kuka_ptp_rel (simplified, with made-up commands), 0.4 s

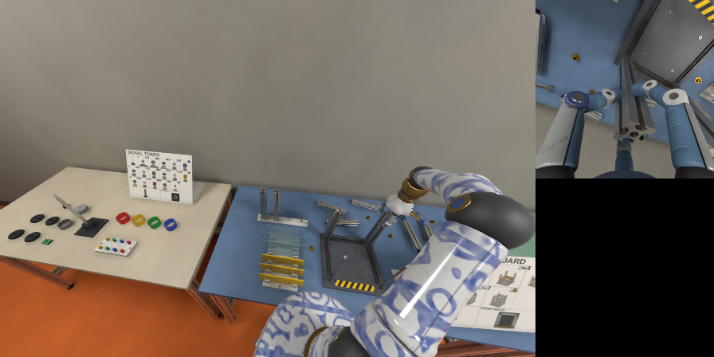R joints 44 45 24 80 -17 60 -108, 538 -262 210, 0 4 -100, 1 100 4, 18, tips 0 -11 143, 18 8 145, -18 8 145. Torso joints 583. Base. Camera 23 164 854, 73 12 -67, 16 -99 0

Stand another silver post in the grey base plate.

PTP_REL {A1 -0.25, A2 1.39, A3 -0.44, A4 0.56, A5 -0.49, A6 -1.91, A7 0.29}
GRIP(2.6)
